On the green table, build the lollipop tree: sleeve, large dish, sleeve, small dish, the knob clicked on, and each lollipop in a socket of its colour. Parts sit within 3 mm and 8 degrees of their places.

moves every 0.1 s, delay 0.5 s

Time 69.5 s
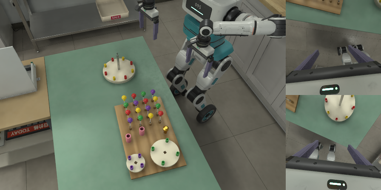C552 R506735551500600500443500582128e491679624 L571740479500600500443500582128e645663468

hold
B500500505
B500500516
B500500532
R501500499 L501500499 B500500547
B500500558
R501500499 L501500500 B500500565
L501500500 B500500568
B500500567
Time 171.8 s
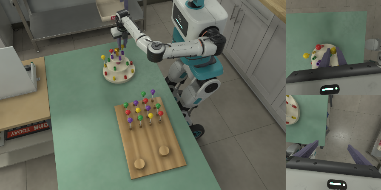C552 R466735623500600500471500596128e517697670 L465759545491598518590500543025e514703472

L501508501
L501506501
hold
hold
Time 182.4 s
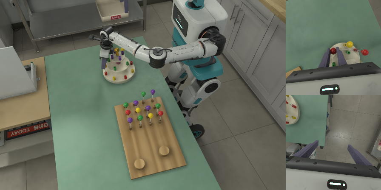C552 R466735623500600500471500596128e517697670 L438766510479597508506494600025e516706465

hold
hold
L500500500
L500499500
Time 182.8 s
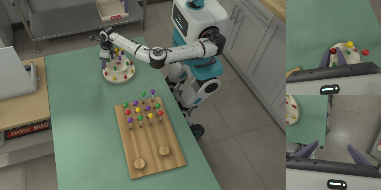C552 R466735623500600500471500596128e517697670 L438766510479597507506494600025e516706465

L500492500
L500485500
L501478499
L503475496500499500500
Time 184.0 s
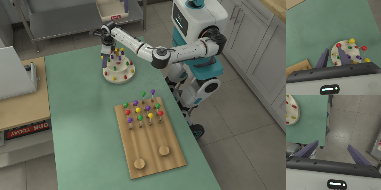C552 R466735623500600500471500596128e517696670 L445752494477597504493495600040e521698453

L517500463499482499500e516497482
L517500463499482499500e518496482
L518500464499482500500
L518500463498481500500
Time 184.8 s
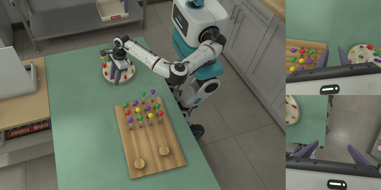C552 R466735623500600500471500596128e517696670 L462751459479597488442498581040e538698430

L522508455499486500500
L520512460499491500500
L514515472499495499500
L507515486
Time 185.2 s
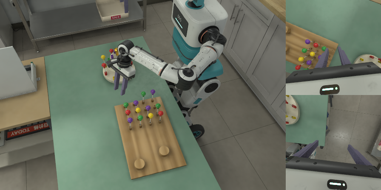C552 R466735623500600500471500596128e517696670 L471751440484597481422500562040e547699423

L502510495
hold
hold
hold
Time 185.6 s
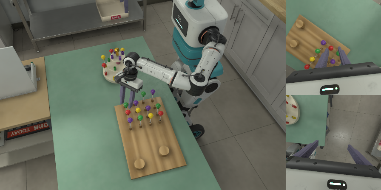C552 R466735623500600500471500596128e517696670 L478756426487597478415500552040e557701417

L500506501
L500513500500499501500
L500517500
L500517500
L499516500
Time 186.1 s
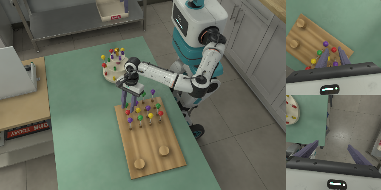C552 R466735623500600500471500596128e517696670 L478758425487597478414501552040e558702417

L500514500
L500509500
hold
hold
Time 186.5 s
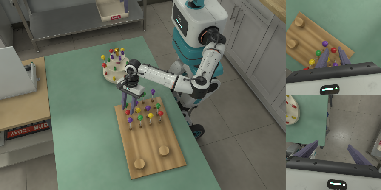C552 R466735623500600500471500596128e517696670 L478765425487597478414500551040e559705417

L500499500500500500479
hold
hold
L500500500
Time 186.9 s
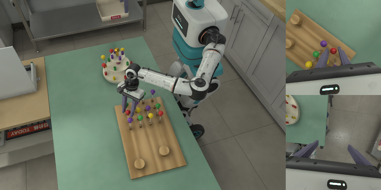C552 R466735623500600500471500596128e517696670 L478769425487597478414500551040e559706417

hold
hold
hold
hold
L500493500
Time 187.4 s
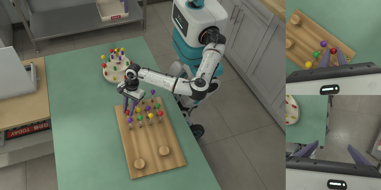C552 R466735623500600500471500596128e517696670 L478769425487597478414500551025e559706417

L500485500
L500479500
L500476500
L500467500e499484501
L500459502
L500459509500501500500
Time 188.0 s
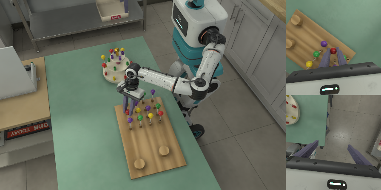C552 R466735623500600500471500596128e517696670 L478766425486597478414500551025e559705417

L500464518500503499500
L500474532500506499500
L499483545500510500500
L500493550500513500500
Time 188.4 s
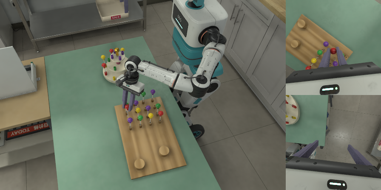C552 R466735623500600500471500596128e517696670 L478751425486597478414500551025e558699417

L500498552501515499500e486494509
L499501550501517499500
L499501548501518499500
L500502545501518499500
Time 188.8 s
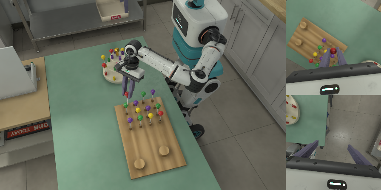C552 R466735623500600500471500596128e517696670 L478739438485596479419500559025e553695420

L500502542501517499500
L500502540501517499500
L500502540501518500500
L500501540501518500500
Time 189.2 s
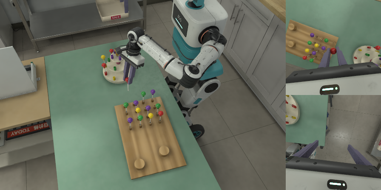C552 R466735623500600500471500596128e517696670 L478739463481597484439501579025e546693424

L500501540501517499500e485498514
L500502541501517499500e484496517
L500502542500518499500
L500501545500518499500
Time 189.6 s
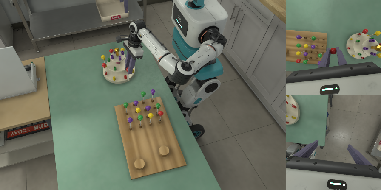C552 R466735623500600500471500596128e517696670 L478740481478597491463500593025e539693430

L500501547501517500500
L500503549501517500500
L501505551500516500500
L501512551500513500500
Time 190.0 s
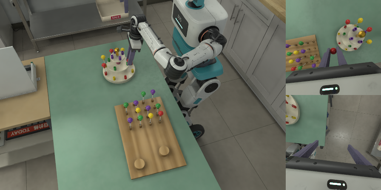C552 R466735623500600500471500596128e517697670 L478741497478597496486501599025e532692438

L500520546501510500500e484506531
L500528531501506500500
L500533516
L500530506
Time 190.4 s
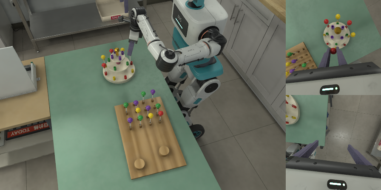C552 R466735623500600500471500596128e517697670 L479742522478598502514501599025e523693451

L500521502
L501511500
hold
hold
